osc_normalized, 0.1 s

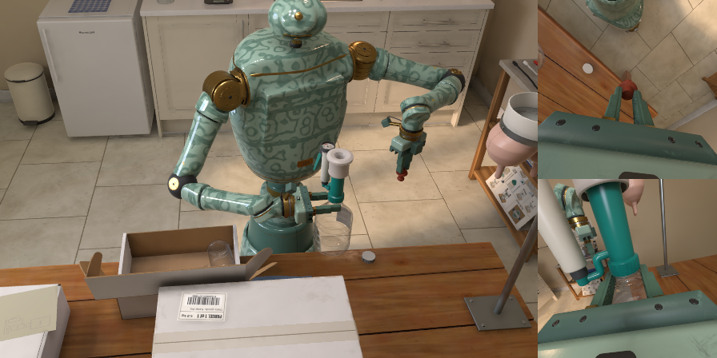R 416 -56 291, 33 94 1, 94 -33 -1, 43. L 351 241 275, 1 0 -100, -18 98 0, 19. Base. Camera 1347 -737 1285, -70 35 -63, 44 90 1

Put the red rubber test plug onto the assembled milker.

[0.046, 0.047, -0.063, -0.008, -0.001, 0.000, 0.45, 0.000, 0.000, 0.000, 0.000, 0.000, 0.000, 0.67, 0.000, 0.000, 0.000]
